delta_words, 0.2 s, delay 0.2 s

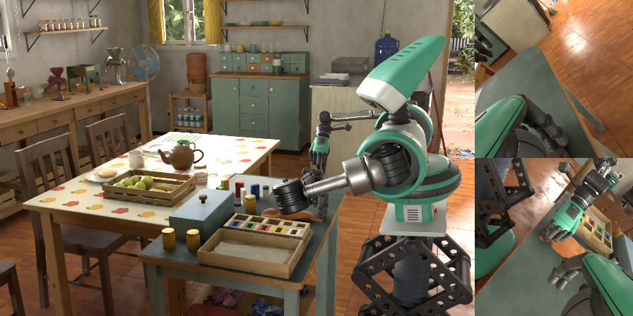R 347 669 2000, -1 100 1, -34 0 -94, 52, tips 15 14 124, 24 80 125, 7 80 125, -10 40 66, -21 39 59. L 310 778 1773, 1 100 1, -36 1 -93, 1, tips 15 -33 124, 24 -47 124, 6 -51 126, -10 -40 66, -21 -39 60. Base. Camera 1594, -1 29 96, 100 2 0

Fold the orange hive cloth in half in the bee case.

R right 0 close 1t500500500i500500500m500499500r500500500l500500500 L left 1 down 2 near 1 tipaway 0 close 1t505462482i495514493m498517489r500500495l501500497 B500500500
